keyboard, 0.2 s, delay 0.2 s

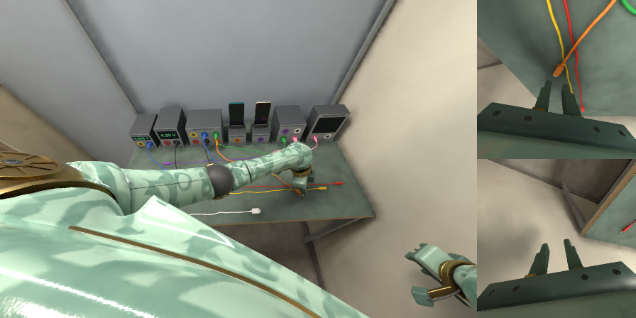R 487 512 20, 33 91 24, -58 0 81, 30. L 274 610 281, 37 91 -18, 44 0 90, 22. Base. Head 27 54. Camera 656, 0 81 58, 100 0 0

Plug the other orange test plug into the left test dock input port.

L> a5 f13 w1 e4
